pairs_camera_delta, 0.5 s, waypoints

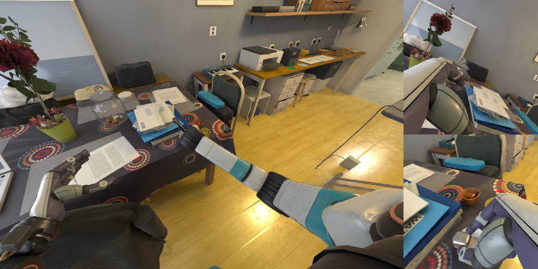R -89 1 688, -59 25 77, 63 -45 63, 5, tips 15 28 122, 16 63 122, 7 32 76, -8 29 69, -17 30 60. L -288 88 366, 49 -35 80, 78 59 -22, 93, tips 15 10 122, 21 -103 119, 4 -105 123, -13 -106 119, -28 -102 98. Camera 570, 0 -72 -69

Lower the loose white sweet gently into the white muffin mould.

R: position x=+20 y=-5 z=+13 rotation rx=-3.0 ry=-3.7 rz=-3.5 grip=-5 thumb thumb_x=+1 thumb_y=+8 thumb_z=-2 index index_x=+1 index_y=-8 index_z=-2 middle middle_x=+0 middle_y=+0 middle_z=-3 ring ring_x=+0 ring_y=+0 ring_z=-4 little little_x=+0 little_y=+1 little_z=-1 | L: position x=+0 y=+0 z=+0
